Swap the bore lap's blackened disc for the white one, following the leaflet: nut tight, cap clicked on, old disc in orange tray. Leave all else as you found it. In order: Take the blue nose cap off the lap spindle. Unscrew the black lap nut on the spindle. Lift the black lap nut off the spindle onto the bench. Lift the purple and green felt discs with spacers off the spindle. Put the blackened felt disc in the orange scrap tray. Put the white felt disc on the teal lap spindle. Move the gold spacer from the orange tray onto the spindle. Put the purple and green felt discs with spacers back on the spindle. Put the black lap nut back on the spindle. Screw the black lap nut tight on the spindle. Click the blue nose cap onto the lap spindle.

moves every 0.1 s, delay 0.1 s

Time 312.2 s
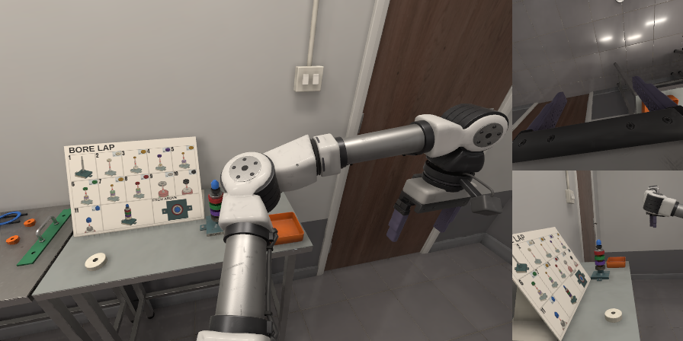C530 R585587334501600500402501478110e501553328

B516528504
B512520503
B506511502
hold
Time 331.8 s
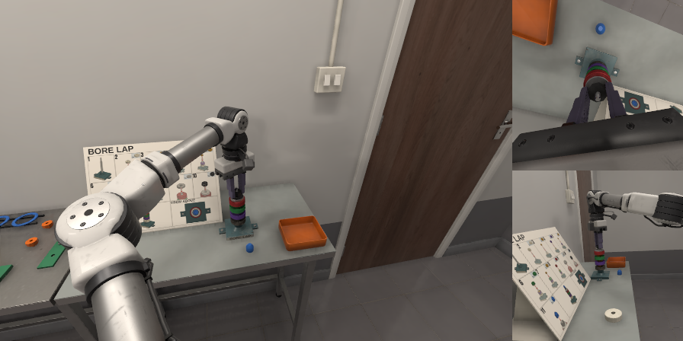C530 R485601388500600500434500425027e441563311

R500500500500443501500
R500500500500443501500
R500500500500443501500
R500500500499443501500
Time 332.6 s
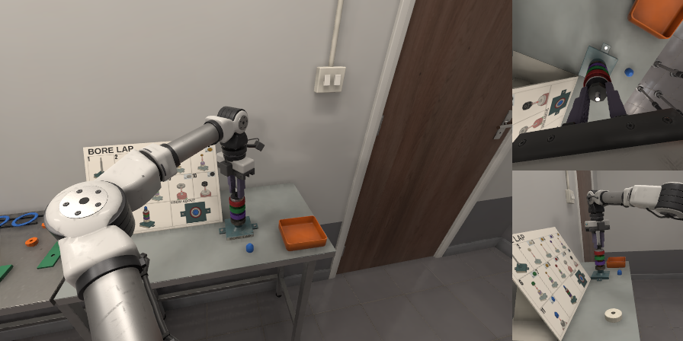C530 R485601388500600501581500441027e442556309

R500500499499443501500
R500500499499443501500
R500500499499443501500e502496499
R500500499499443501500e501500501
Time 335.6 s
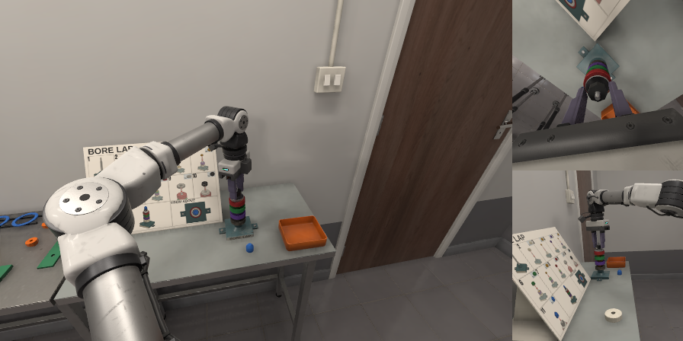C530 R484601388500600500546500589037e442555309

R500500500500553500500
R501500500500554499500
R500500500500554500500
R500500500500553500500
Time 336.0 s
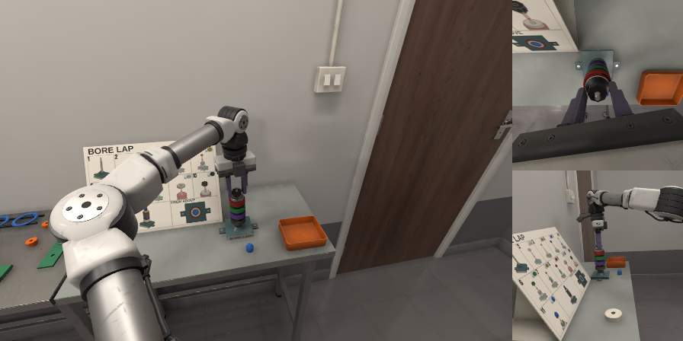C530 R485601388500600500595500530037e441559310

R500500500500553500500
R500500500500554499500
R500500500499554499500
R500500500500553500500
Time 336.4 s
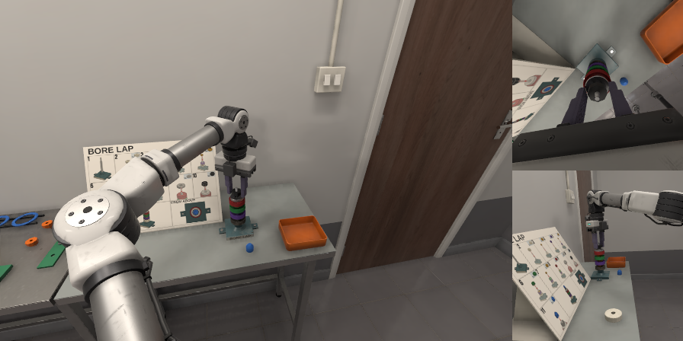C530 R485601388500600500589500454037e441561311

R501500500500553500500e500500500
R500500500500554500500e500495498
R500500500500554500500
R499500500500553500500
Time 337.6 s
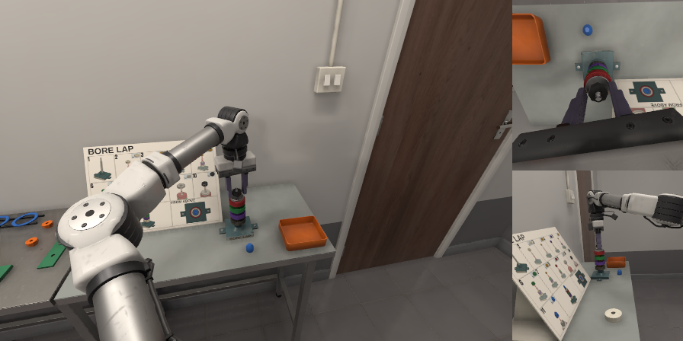C530 R485601388500600500405500470037e441563312

R500500500500532500500
R500500500
hold
R500500500500500500463
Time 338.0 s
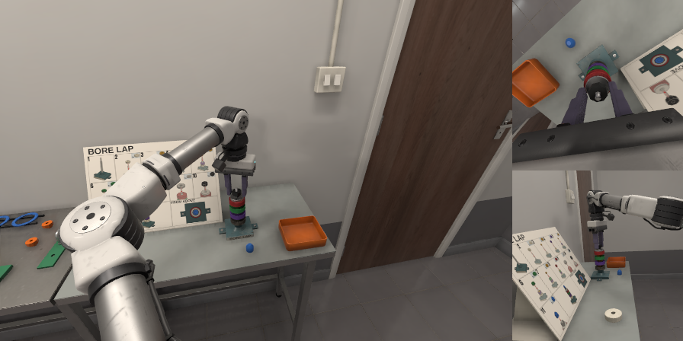C530 R485601388500600500401500517037e441565312

hold
hold
hold
hold
hold
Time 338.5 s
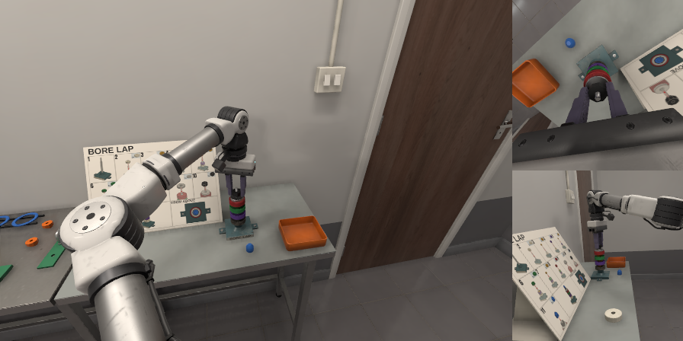C530 R484601388500600500401500517027e441565312

R501500500500496500500
R501500500500477500500
R501500500500456500500
R500500500500445500500
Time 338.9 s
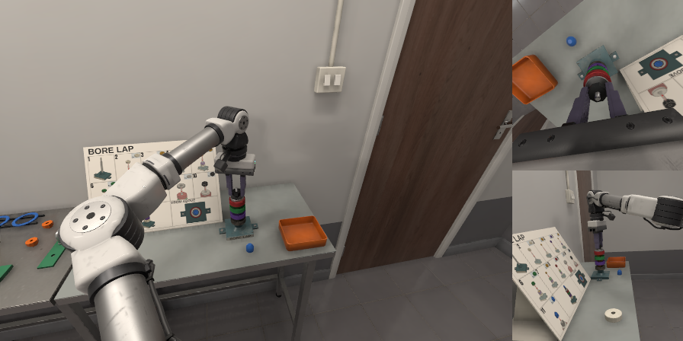C530 R485601388500600500400500504027e441564312

R500500500500443500500
R500500500500443501500
R500500500500443501500
R500500500500443501500
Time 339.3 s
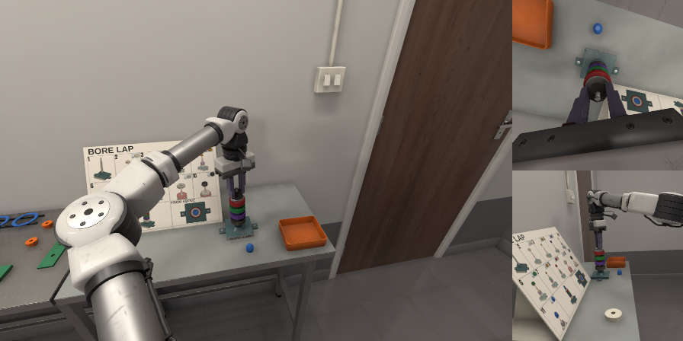C530 R484601388500600500429500430027e441562311

R500500500500443501500
R500500500500443501500
R500500500500442501500
R500500500499442501500
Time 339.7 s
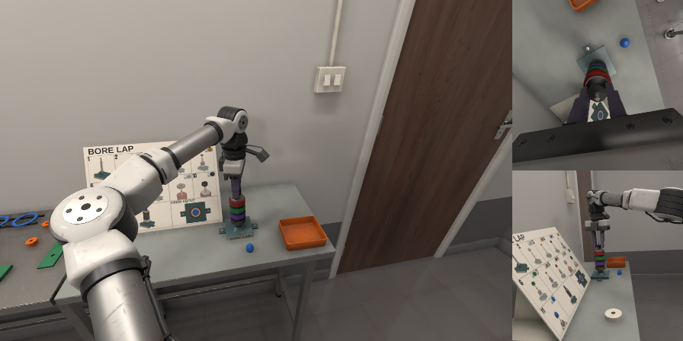C530 R485601388500600501504500400027e441559310

R500500500499443501500
R500500499499443501500
R500500499499443501500
R500500499499443501500
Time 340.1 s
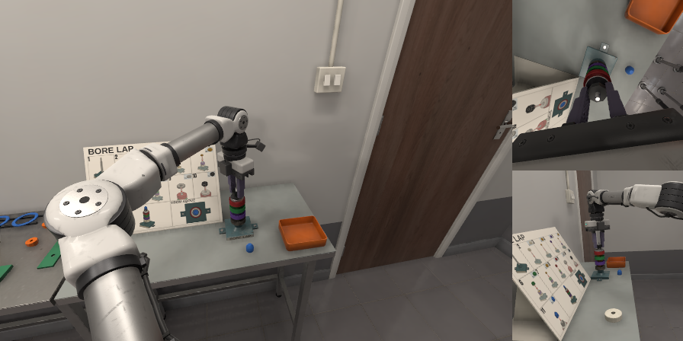C530 R485601388500600501577500437027e442555309

R500500499499443501500
R500500499499443501500e502496499
R500500499499443501500
R500500499499443501500e502496499
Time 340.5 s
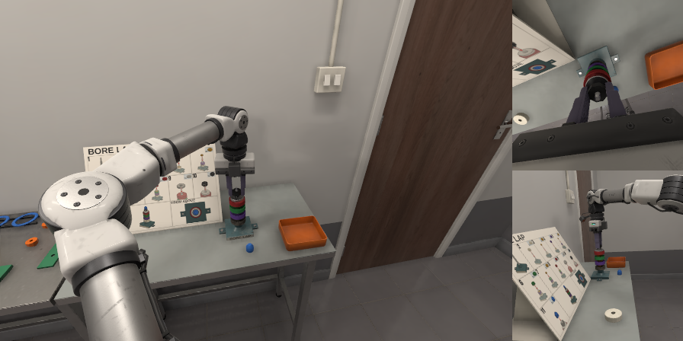C530 R484601388500600501599500515027e443551308

R500500499499443501500e500503501
R500500499499443500500
R500500499499443501500e502499501
R501500499499443501500e500503501
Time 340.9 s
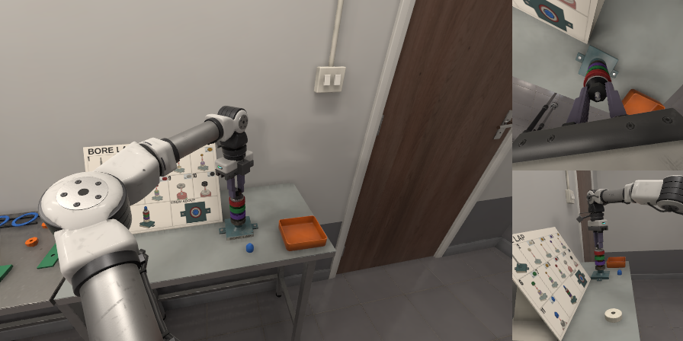C530 R485601388500600501555499583027e443551308

R501500499499443500500
R500500499499443501500
R500500500499447501500
R500500500499466500500
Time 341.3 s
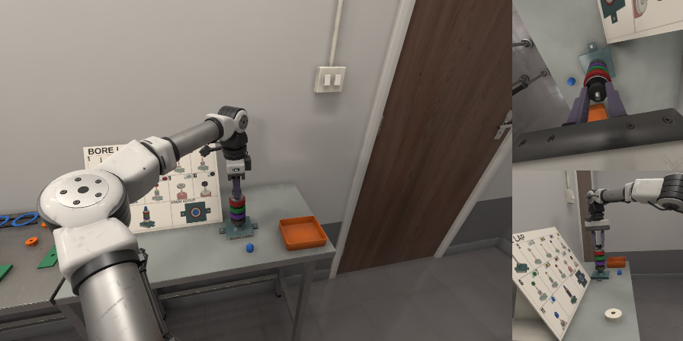C530 R484601388500600501475499597027e443550308

hold
R500500500499498500500
hold
R500500500499500500514
R500500500499500500510
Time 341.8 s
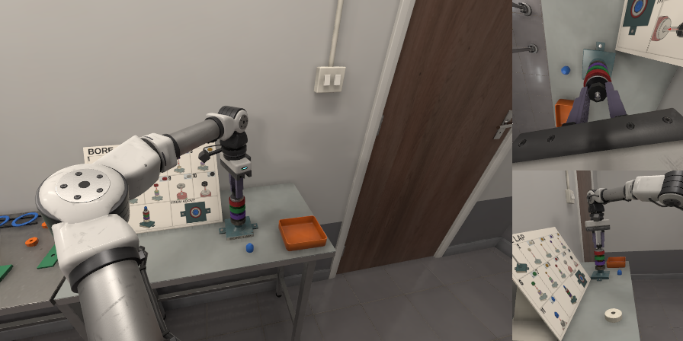C530 R484600388500600501448500585027e444548307

hold
hold
R500500499500504500500
R500500499500522500500
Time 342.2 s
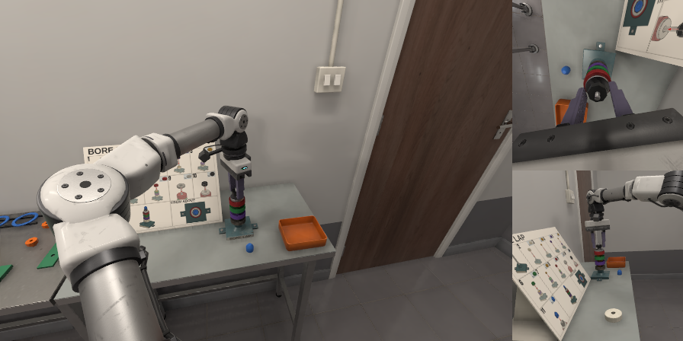C530 R484600388500600500448500585037e444548308

R500500500500541500500e496512504
R500500501500551500500
R500500500500553500500
R501500500500554500500
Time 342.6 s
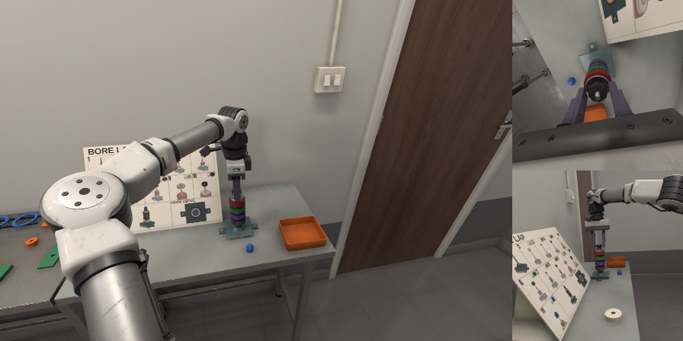C530 R484601388500600500495500600037e443552308

R501500500500554499500
R500500500500553499500
R499500500500553500500
R500500500500554500500
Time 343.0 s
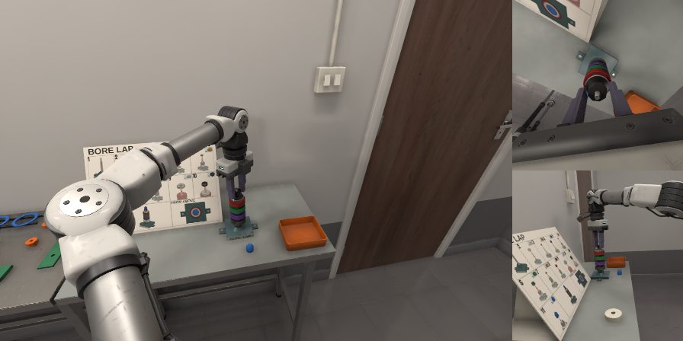C530 R485601388500600500567500574037e442556309

R501500500499554500500
R500501500500553500500
R500500500500553499500
R500500500500554499500
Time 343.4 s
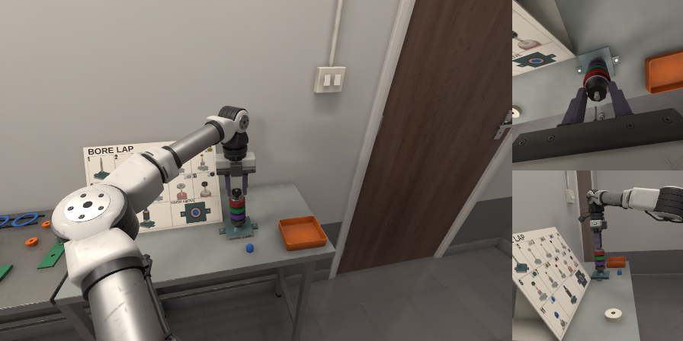C530 R485601388500600500600500505037e442559311

R500500500500554500500
R500500500500553500500
R500500500499553500500
R500500500499554500500
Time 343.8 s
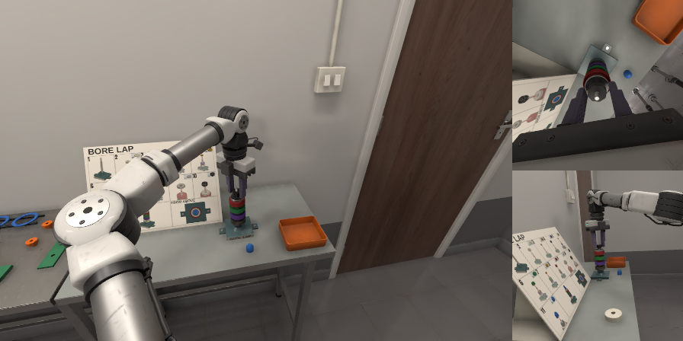C530 R485601388500600500574500433037e441562311

R500500500500554499500e500498499
R500500500500553499500
R500500500500553500500
R500500500500554500500
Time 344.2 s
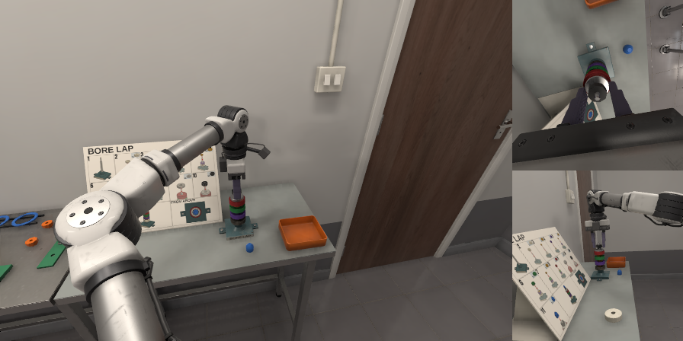C530 R484600388500600500505500400037e441562311

R500500500500554499500
R500500500499553499500e500495498
R500501500499553500500e501491498
R500500500500553500500
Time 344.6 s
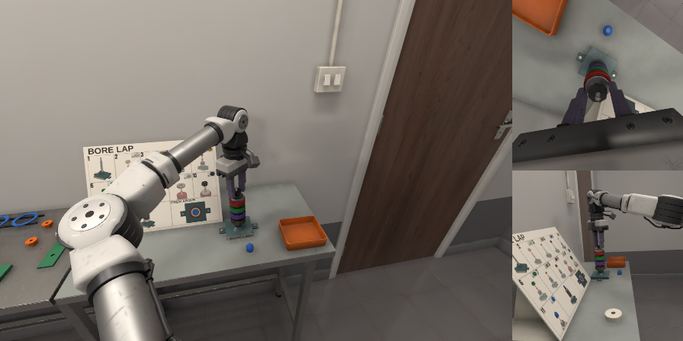C530 R485601388500600500433500426037e441563312

R500500500500554499500
R499500500500554500500
R500499500500550500500
R500500500500532500500
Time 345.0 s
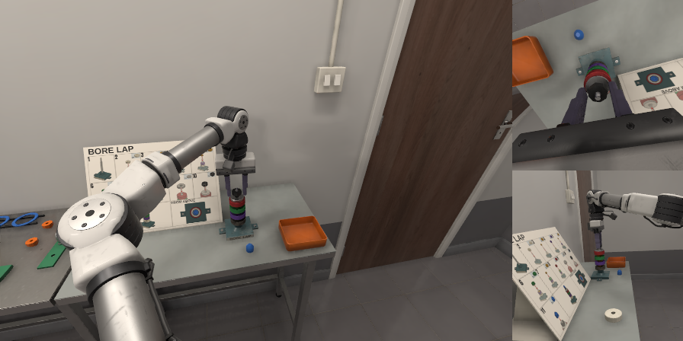C530 R484601388500600500400500495037e441563312

hold
hold
R500500500500500500463
hold
hold
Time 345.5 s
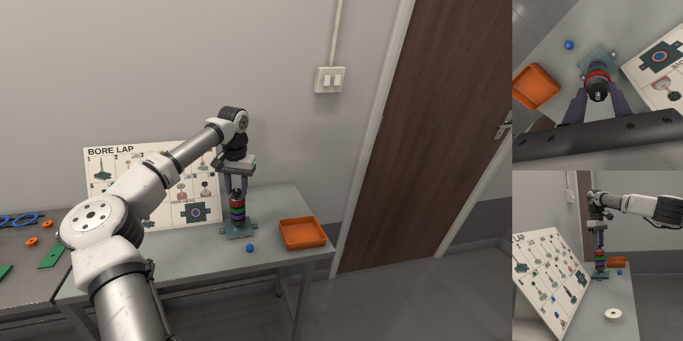C530 R484601388500600500403500523037e441564312

hold
hold
hold
R501500500500496500500
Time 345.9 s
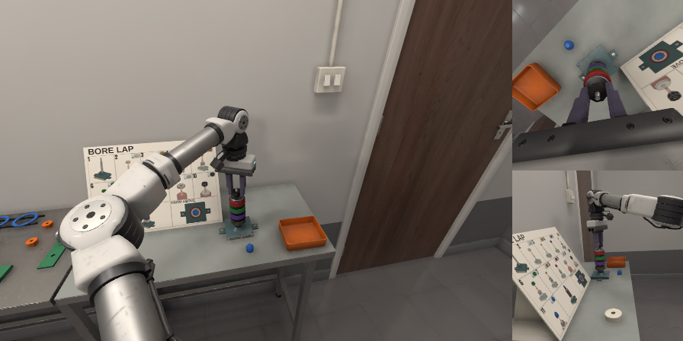C530 R484601388500600500403500523027e441564312

R501500500500477500500
R501500500500456500500
R500500500500445500500
R500500500500443501500
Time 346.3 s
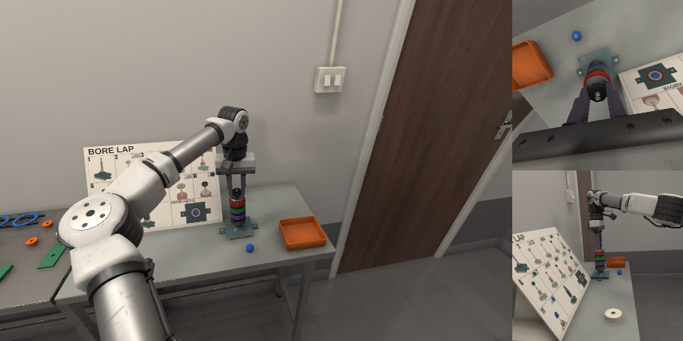C530 R485601388500600500402500481027e441563312

R500500500500443501500
R500500500500443501500
R500500500500443501500
R500500500500443501500
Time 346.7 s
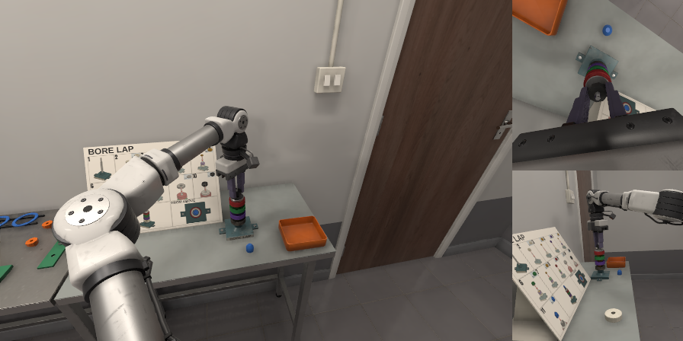C530 R484601388501600500448500414027e441561311

R500500500500443501500
R500500500500442501500
R500500500499442501500
R500500500499443501500
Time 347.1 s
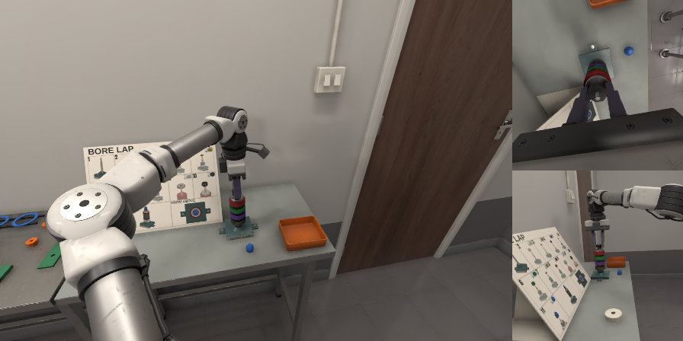C530 R485601388501600501529500404027e441557310

R500500499499443501500
R500500499499443501500
R500500499499443501500
R500500499499443501500e504494500
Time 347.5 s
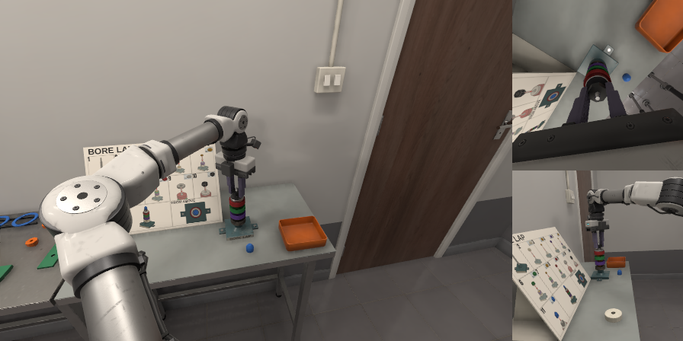C530 R485601388501600501591500458027e442553308

R500500499499443501500e502499501
R500500499499443501500
R500500499499443501500e502499502
R500500499499443500500e501502502
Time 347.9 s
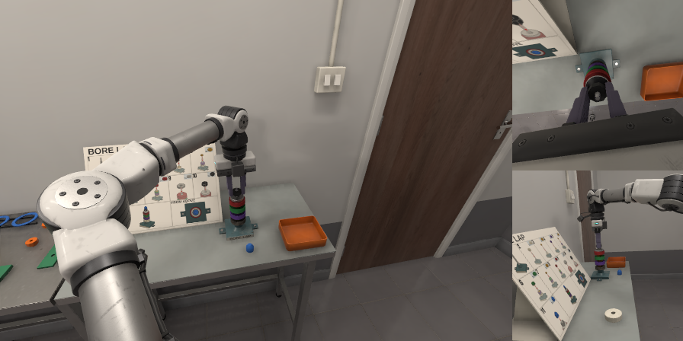C530 R485600388500600501592499539027e443551308

R500500499499443500500
R500500499499443501500e501502502
R500500499499443500500
R500500499499443500500e502498501
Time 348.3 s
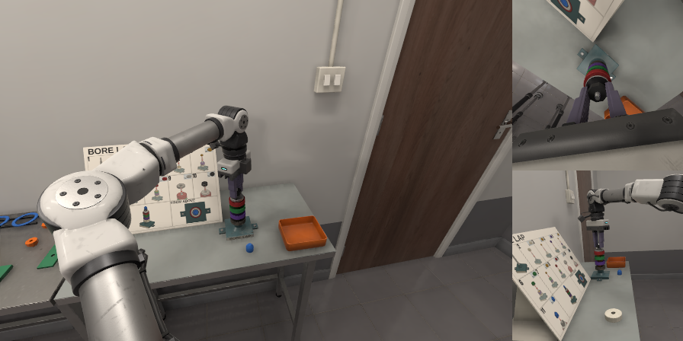C530 R484600388500600501533499594027e443551308

R500500499499443500500e501503502
R501500500499447500500
R500500500499466500500e501501502
R500500500499487500500
